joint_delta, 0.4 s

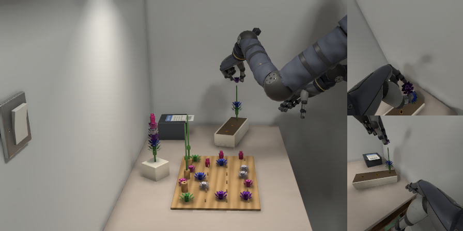R joints -33 18 -24 135 -30 -60 85, 336 -148 104, 34 37 -86, 78 -63 3, 96, tips 15 -12 123, 21 106 124, 4 106 125, -13 107 122, -28 104 102. L joints 49 5 -55 88 33 -69 53, 556 -133 233, -12 -41 -91, -96 28 0, 19, tips 15 -23 124, 15 -69 125, 7 -44 63, -10 -42 56, -22 -42 51. Torso joints 773. Camera 115 1601 652, 36 -88 -30, -93 -37 -5

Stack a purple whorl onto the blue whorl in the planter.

R500501501500501501500500t500500500i500500500 L499490497486491509501484t501489498i502511498r500500500l500500500
